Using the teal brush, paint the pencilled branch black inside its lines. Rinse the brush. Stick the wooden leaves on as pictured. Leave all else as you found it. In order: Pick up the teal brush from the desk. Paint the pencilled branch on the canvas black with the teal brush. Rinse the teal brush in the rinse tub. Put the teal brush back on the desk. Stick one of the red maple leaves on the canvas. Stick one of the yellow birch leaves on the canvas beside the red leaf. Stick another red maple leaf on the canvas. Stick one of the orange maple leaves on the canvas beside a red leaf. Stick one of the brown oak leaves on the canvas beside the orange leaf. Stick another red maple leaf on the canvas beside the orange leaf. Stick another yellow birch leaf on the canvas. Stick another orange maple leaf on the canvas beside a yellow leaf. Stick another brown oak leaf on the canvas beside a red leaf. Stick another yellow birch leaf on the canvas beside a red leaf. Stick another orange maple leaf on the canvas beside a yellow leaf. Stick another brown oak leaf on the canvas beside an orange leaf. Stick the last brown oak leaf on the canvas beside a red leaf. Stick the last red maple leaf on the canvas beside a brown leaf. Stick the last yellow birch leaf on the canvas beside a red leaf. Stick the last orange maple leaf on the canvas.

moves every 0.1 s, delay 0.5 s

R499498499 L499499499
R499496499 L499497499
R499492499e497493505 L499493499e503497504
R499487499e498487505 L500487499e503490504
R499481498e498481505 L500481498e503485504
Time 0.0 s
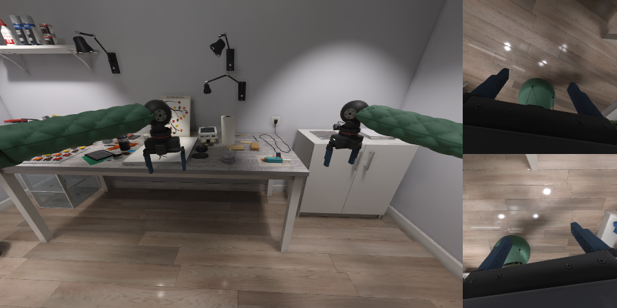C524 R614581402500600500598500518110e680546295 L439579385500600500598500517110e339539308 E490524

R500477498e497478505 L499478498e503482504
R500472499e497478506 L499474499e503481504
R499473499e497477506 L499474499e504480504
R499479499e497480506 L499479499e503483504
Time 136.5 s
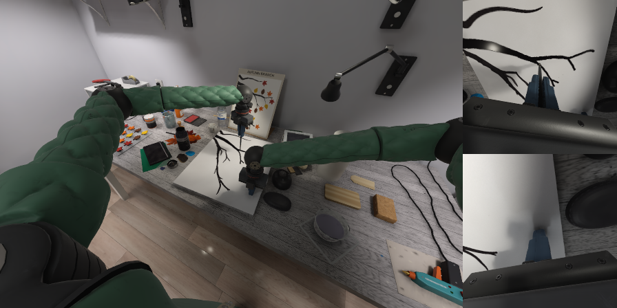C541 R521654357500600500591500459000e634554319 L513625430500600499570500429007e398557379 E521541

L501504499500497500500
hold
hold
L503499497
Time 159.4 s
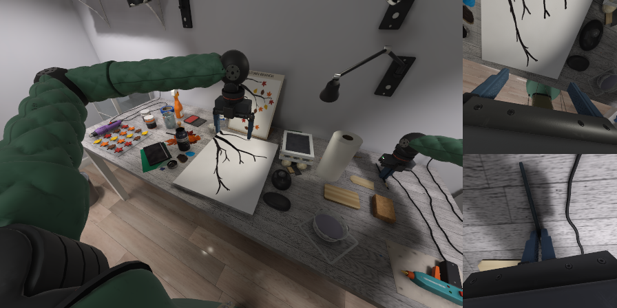C541 R691658384500600500594500467007e678551267 L501584372500600500593500464110e375541369 E521541

R499499499500500500528
hold
hold
hold
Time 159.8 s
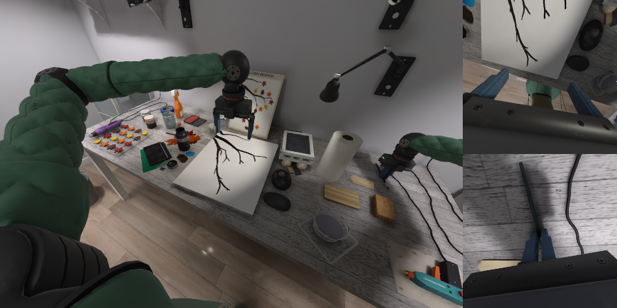C541 R691658384500600500594500467007e678551267 L501584372500600500593500464110e376541369 E521541

hold
hold
R499492499
R500482499
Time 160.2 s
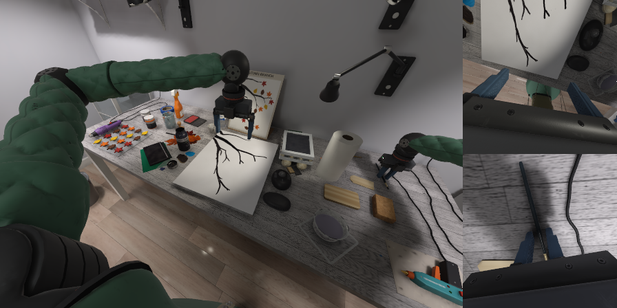C541 R691659384500600500594500467033e678551267 L501584372500600500593500464110e375541369 E521541

R500470499500500500540
R498459499500500500540e498485503
R498451499500500500540
R499447499500500500540
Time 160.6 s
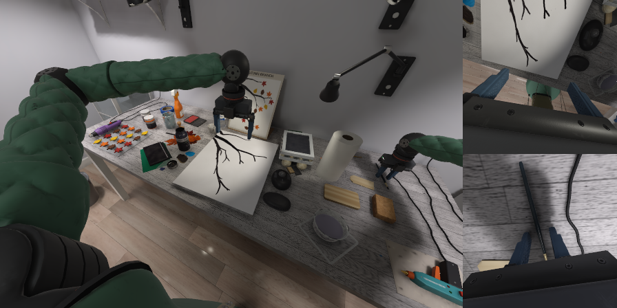C541 R690658383500600500594500467035e678551267 L501584372500600500593500464110e375541369 E521541

R500451499500500500535e498486501
R500449500e497484504 L499499500
R499458499e496487505
R499467499e496492507
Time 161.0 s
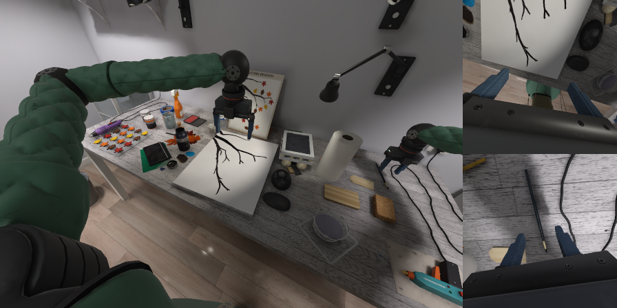C541 R690644384500600500594500467066e679546264 L501584372500600500593500464110e375541369 E521541

R499480499e496497509
R499489499
hold
hold
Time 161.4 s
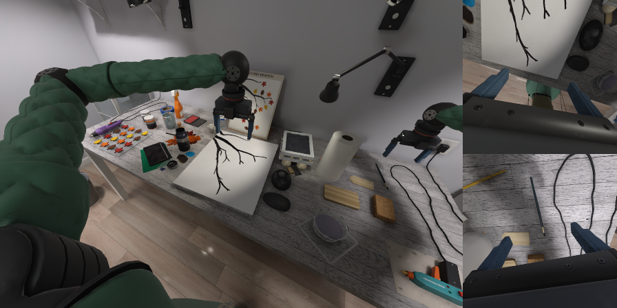C541 R691623384500600501594500467110e680537260 L501584372500600500593500464110e375541369 E521541

R493496489 L488501502
R486492478 L476504506
R480488468e507496479 L463506510
R476486462e507493476 L454508513
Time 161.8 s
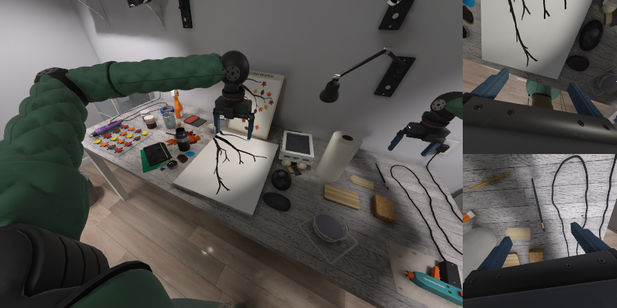C541 R691616384500600500595500467110e680533259 L501584372500600500593500464110e375541369 E521541

R475487461499501500500 L450510515
R476488461 L449511516
R477489462 L451511516
R477489461e506500473 L451511515e469507469
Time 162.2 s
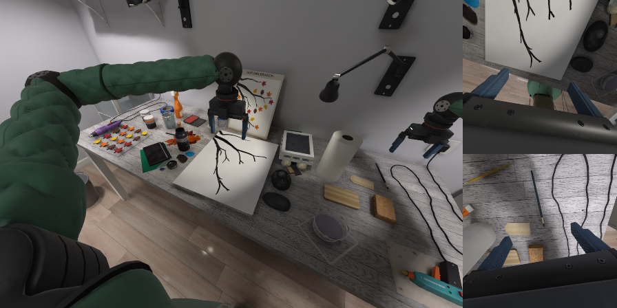C541 R687615377500600500594500467110e681532253 L494586374500600500593500464110e370542366 E521541

R476488461e505499472 L450510515e471505470
R476488461500501501500e504501474 L451509514e475506472
R477488461e503503474 L451510514e477506472
R477488462e503504473 L452510515
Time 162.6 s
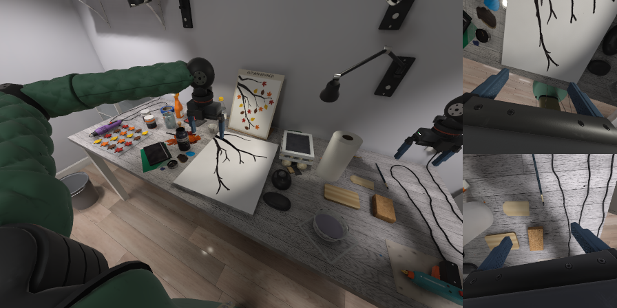C541 R677609361501600500594499466110e686529238 L474590382501600500593499464110e353547353 E521541

R477488461e502505475 L451510516
R478488462e502506474 L452510514500501501500
R477488461499501500500e501507475 L451510514
R477488461e500506476 L451510515
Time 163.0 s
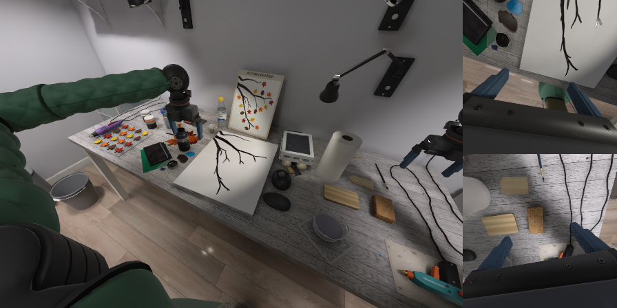C541 R667605344500600501594500466110e689529222 L452596389501600500593499464110e338550338 E521541

R477488461 L452510515
R477488461 L452509515
R477488461 L451510515
R478489462 L451510514
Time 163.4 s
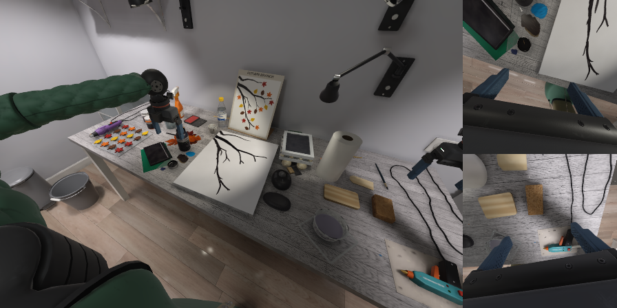C541 R657600328500600501594500465110e690532208 L431601396500600500593500463110e328552325 E521541

R482491468499501501500 L453509514
R486493475 L455509514
R493495487 L463507511
R498498496500500500500 L475504507
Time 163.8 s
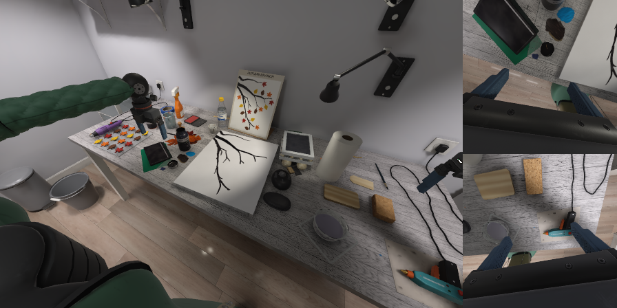C541 R647595311501600500594499465110e690537194 L409606403500600499593500463110e322554313 E521541

L488501503
L497499500
hold
R501499498
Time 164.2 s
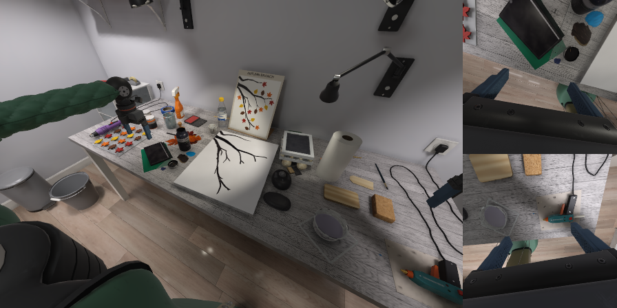C541 R639591299500600500593500464110e690543184 L389610410500600500593500463110e319554306 E521541

hold
hold
R501499499 L501498499
R502500498
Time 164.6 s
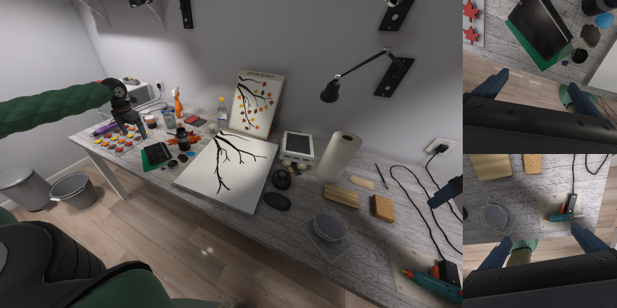C541 R639591299500600500593500464110e689543183 L384612412500600500593500463110e318554304 E521541

hold
hold
hold
B500502499
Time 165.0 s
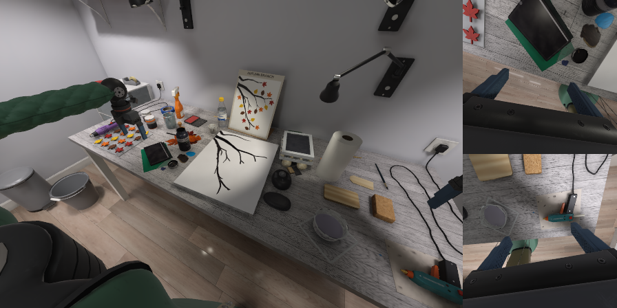C541 R639591299500600500593500464110e689543183 L384611412500600500593500463110e318554304 E521541

B500508499
L500498499 B501516498
B502525498
B502533497
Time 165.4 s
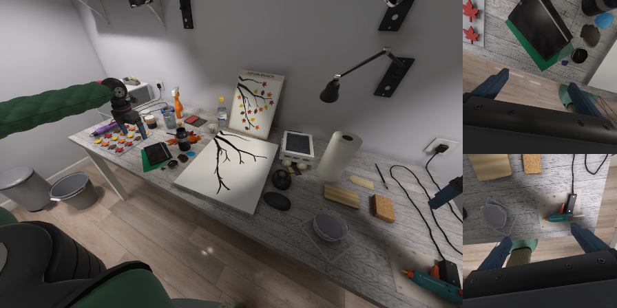C541 R639592299500600500593500464110e689543183 L384611412500600500593500463110e318554304 E521541

B502540496
B502546496
B502551496
B503555495
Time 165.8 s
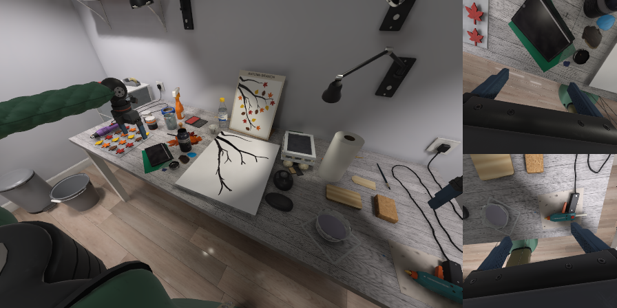C541 R639592299500600500593500464110e688543184 L384611412499600500593501463110e317554305 E521541

B503557495
B503558495
B503558495
B503556495
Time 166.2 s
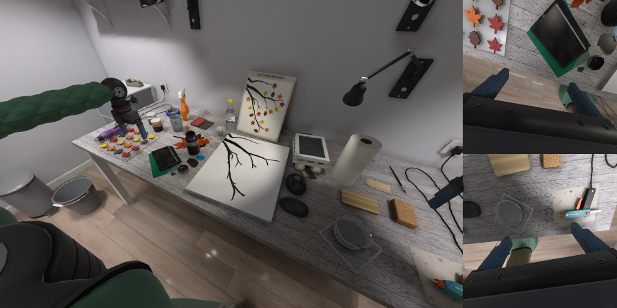C541 R639592299500600500593500464110e692543182 L384611412499600500593500463110e320554303 E521541

B503553496
B503550496
B502543496
R501499499 B502536497
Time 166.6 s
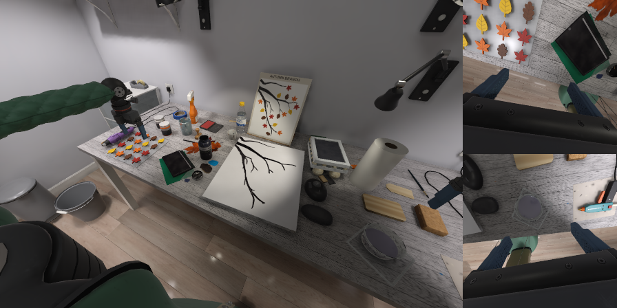C541 R639592299500600500593500464110e693543182 L384611412500600500593500463110e321554302 E521541

B502529498
B501521498
B500512499
hold
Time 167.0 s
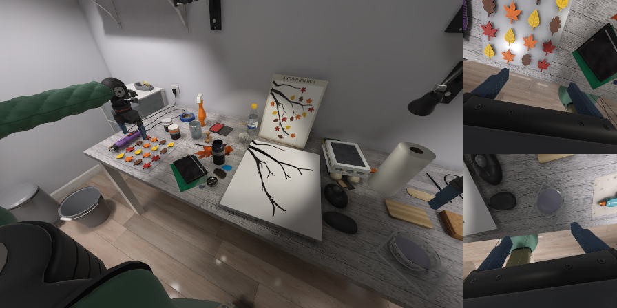C541 R640592299500600500593500464110e690543183 L384611412500600500593500463110e319554304 E521541

hold
hold
hold
hold
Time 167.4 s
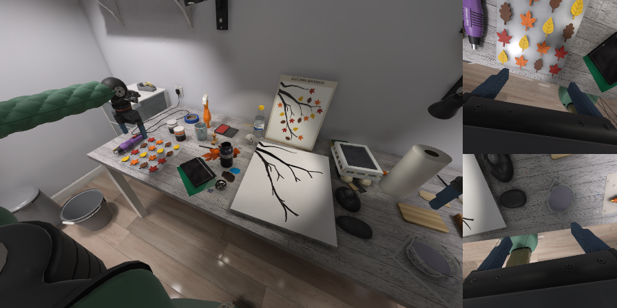C541 R640591299500600500593499464110e690543182 L385611411500600500593500463110e319554304 E521541

hold
hold
hold
L505505498500500500460
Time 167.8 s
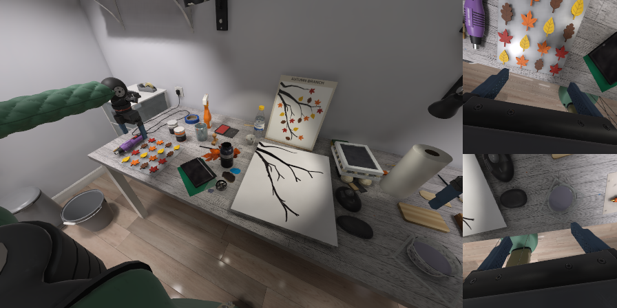C541 R640592299500600500593500464110e689543183 L384611412500600500593500463110e318554304 E521541

L511515498500500500460
L516525498500501500460
L520533497500501500460
L522537497501501500465
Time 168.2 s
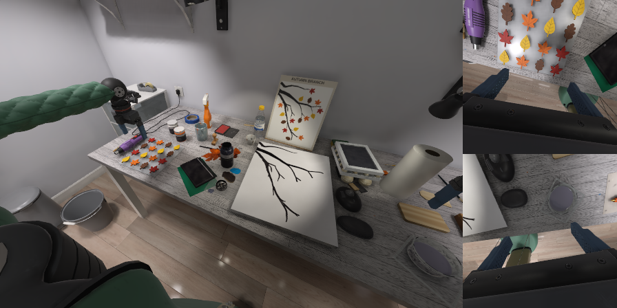C541 R639591299500600500593500464110e690543183 L384611412500600500593500463110e318554304 E521541

L522537496
L522535496
L522533497
L517527497500501500500
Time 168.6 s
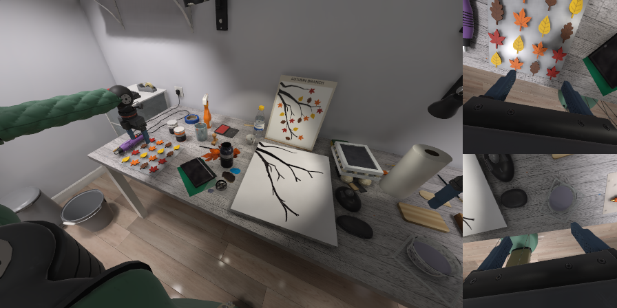C541 R639592299500600500593500464110e689543183 L389620411500600499593500463075e319554306 E521541

L511517498
L505507498
L502501498
hold
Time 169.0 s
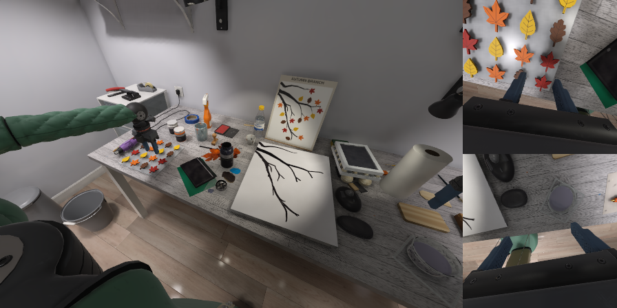C541 R639592299500600500593500464110e689543183 L399637410500600500592500462050e322556312 E521541

hold
hold
hold
L499498500
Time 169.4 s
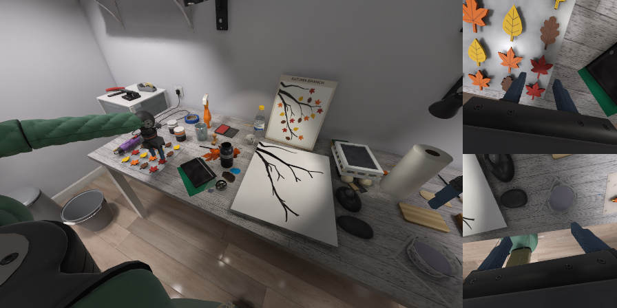C541 R639592299500600500593500464110e689543183 L403644410500600500592500461050e324558316 E521541

hold
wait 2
L500506499
L500513499
L500516499
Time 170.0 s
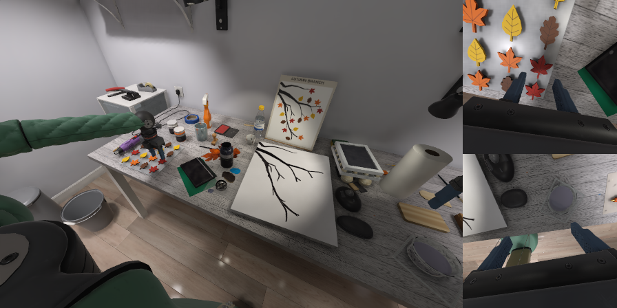C541 R639592299500600500593500464110e689543183 L403644410500600500592500461050e324558316 E521541

L500515499
L500513499
L500509499
L500504498
hold
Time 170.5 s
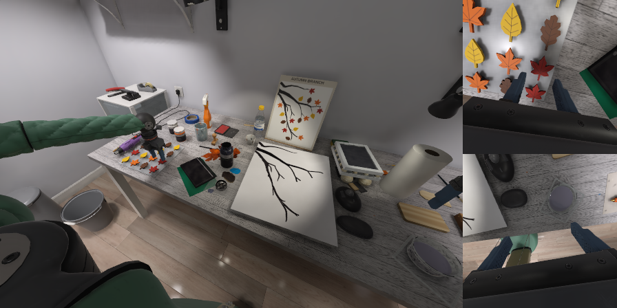C541 R639592299500600500593500464110e689543183 L403647410500600500592500461050e324558317 E521541

hold
L501498500500500499460
L501499500500500500460
L500499499500500500460
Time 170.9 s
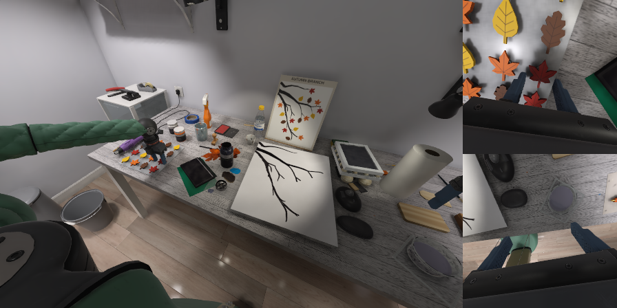C541 R639592299500600500593500464110e689543183 L402654410500600500592500461050e325560318 E521541

L500499499500500500460
L500499499500500500490
L500499499500500500490
L500499499500500500490
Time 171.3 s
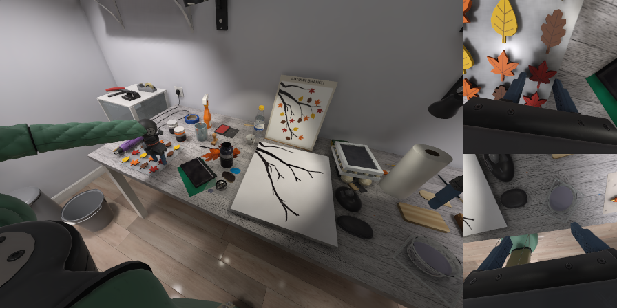C541 R639592299500600500593500464110e689543183 L402654410500600500592500461050e325560318 E521541

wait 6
L501486499500502500500
L505474499501505500500
L520467500501509500500
L535466502500512500500e511498522
L545467503499512500500
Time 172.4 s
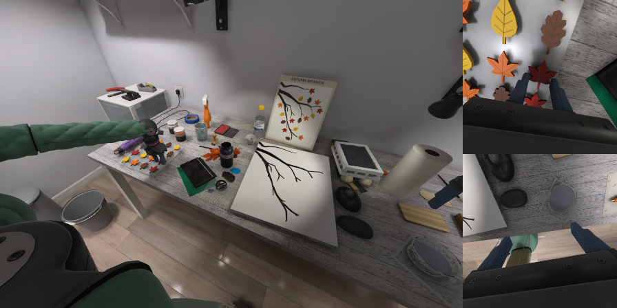C541 R639592299500600500593500464110e689543183 L403654410500600500592500461039e325560318 E521541

L547468504500512500500
L546471502500513500500
L546472502500513500500
L549473503500513500500
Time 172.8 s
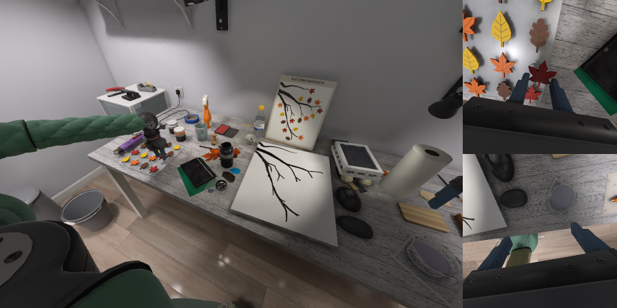C541 R639591299500600500593500464110e690543183 L409644410500600501588500452039e325559318 E521541

L549477503500512500500e529498537
L551479503500513500500e532496538
L552482504500514500500
L553486503500514500500
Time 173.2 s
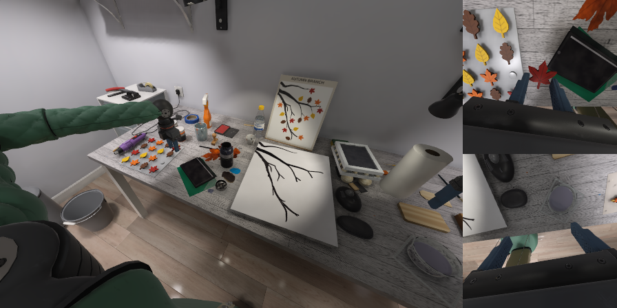C541 R639592299500600500593500464110e689543183 L429631412500600500577500436039e331558329 E521541

L554489503500514499500
L553491503500513499500e542499536
L553493504500513500500e542498534
L553494504501514500500e545499533
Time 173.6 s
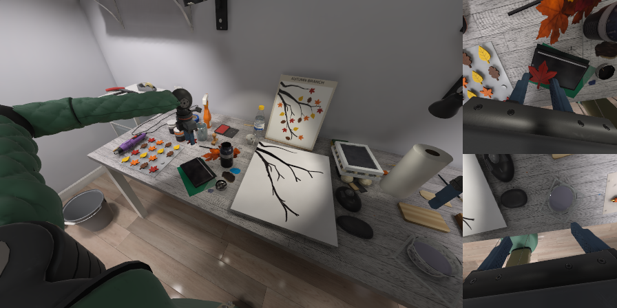C541 R639591299500600500593500464110e689543183 L451621413500600500562500422039e343557344 E521541

L554496503501514499500
L553498504500514499500
L553498504500514500500
L555499503500514500500e552501526
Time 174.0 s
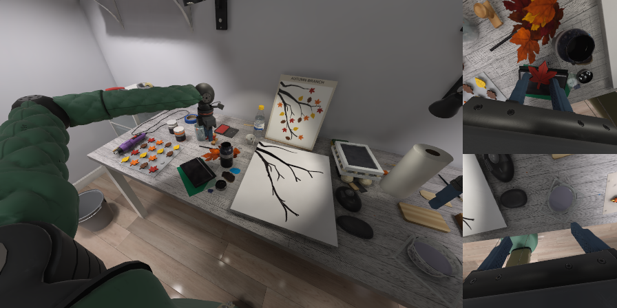C541 R639591299500600500593500464110e689543182 L471617415500600499547500412039e358556358 E521541

L552500503501513499500e550500522
L553500504501514499500
L553502504500514500500
L553505504500514500500
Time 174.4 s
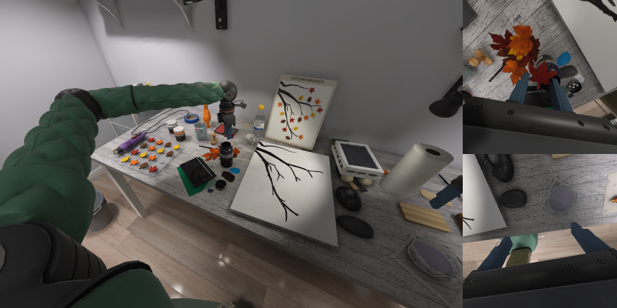C541 R639591298500600500593500464110e688543182 L498616417500600500524500403039e377556371 E521541

L551507504501514499500e554506513
L551509503501514499500e556504511
L551511503500514499500
L551514504500514500500
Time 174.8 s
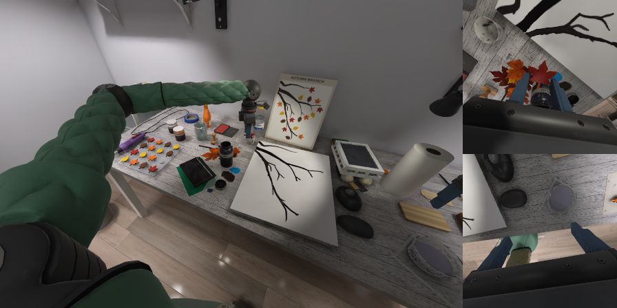C541 R639591298500600500593500464110e688543182 L522616419500600500503500400039e398556381 E521541

L550516504501514500500
L550518503501515499500e558512501
L548521504501515499500e557514498
L547522504501514499500e560515496
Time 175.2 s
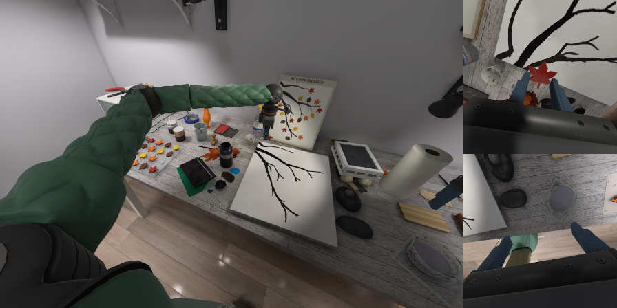C541 R638592298500600500593500464110e688543182 L543620420500600500484500401039e421558386 E521541

L545524503501513500500e557516492
L545526503500514500500e560519489
L543525503500513499500e558518487
L535520503501511499500
